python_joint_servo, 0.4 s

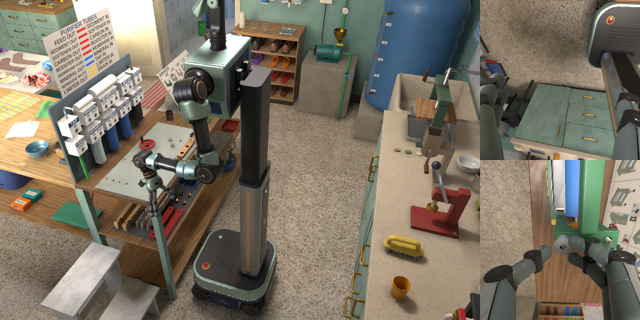R joints 19 62 50 56 -88 -40, 397 -719 237, 0 0 -100, 99 10 0, 19, tips 0 -18 145, 12 18 146, -12 17 146. L joints -20 8 109 -1 -111 90, 223 311 77, -36 17 -92, -5 -99 -16, 126, tips 0 75 145, 12 -74 147, -12 -74 147. Torso joints 934. Base. Camera -515 1336 1293, 26 -74 -62, -94 -33 -1
right.servo_j([0.340, 1.074, 0.876, 0.979, -1.538, -0.702])
right.gripper.move(0.019)
right.move_thumb(0.000, -0.018, 0.145)
right.move_index(0.012, 0.018, 0.146)
right.move_middle(-0.012, 0.017, 0.146)
left.servo_j([-0.341, 0.146, 1.905, -0.023, -1.939, 1.567])
left.gripper.move(0.126)
left.move_thumb(0.000, 0.075, 0.145)
left.move_index(0.012, -0.074, 0.147)
left.move_middle(-0.012, -0.074, 0.147)
torso.move(0.934)
base.move(0.000, 0.000, 0.000)

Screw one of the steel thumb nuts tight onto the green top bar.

right.servo_j([0.373, 1.061, 0.846, 0.951, -1.544, -1.642])
right.gripper.move(0.016)
right.move_thumb(0.000, -0.017, 0.146)
right.move_index(0.012, 0.016, 0.146)
right.move_middle(-0.012, 0.016, 0.147)
